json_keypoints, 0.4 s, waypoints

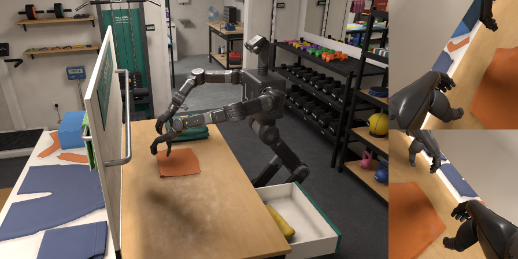R 603 -58 953, 8 4 -100, 90 43 9, 55, tips 15 12 125, 21 81 125, 4 82 125, -12 82 122, -28 85 109. L 657 182 944, 15 8 -99, -87 49 -9, 55, tips 15 -12 124, 21 -82 126, 4 -81 125, -13 -82 122, -28 -85 109. Base. Camera 765 1713 1837, -17 -88 -44, -98 21 -3
{"right": {"points": [593.1, -62.5, 1072.8, 569.1, -73.7, 949.9, 636.3, -42.1, 956.5], "thumb": [15.2, 11.9, 124.6], "index": [21.3, 81.2, 125.0], "middle": [3.9, 81.7, 125.1], "ring": [-12.3, 82.3, 121.9], "little": [-27.6, 84.7, 109.0]}, "left": {"points": [639.6, 172.5, 1062.3, 624.9, 200.2, 940.6, 689.6, 163.3, 947.3], "thumb": [14.8, -11.8, 124.4], "index": [21.1, -81.8, 125.6], "middle": [3.9, -81.5, 125.4], "ring": [-12.5, -82.3, 121.7], "little": [-27.6, -84.6, 108.9]}, "base": [0.0, 0.0, 0.000]}

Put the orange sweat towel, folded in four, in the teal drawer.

{"right": {"points": [527.7, -12.6, 1059.0, 511.9, -38.7, 937.1, 559.7, 18.8, 941.5], "thumb": [15.3, 11.7, 124.6], "index": [21.2, 80.8, 125.0], "middle": [4.0, 81.1, 125.0], "ring": [-12.3, 82.5, 122.0], "little": [-27.6, 84.8, 109.0]}, "left": {"points": [627.6, 135.4, 1049.2, 630.6, 174.9, 929.9, 678.5, 117.6, 935.6], "thumb": [14.9, -11.5, 124.4], "index": [21.1, -82.1, 125.6], "ring": [-12.5, -82.7, 121.6], "little": [-27.5, -84.2, 108.9]}}
